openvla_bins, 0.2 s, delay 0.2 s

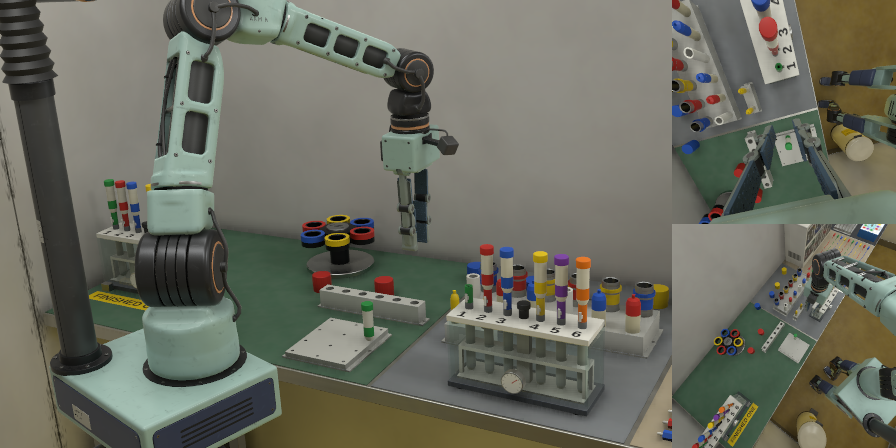R 136 17 1577, 7 94 32, -53 31 -79, 32. Base. Camera 1640, -7 -94 -32

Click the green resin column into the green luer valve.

105 142 154 127 128 129 60 128 128 128
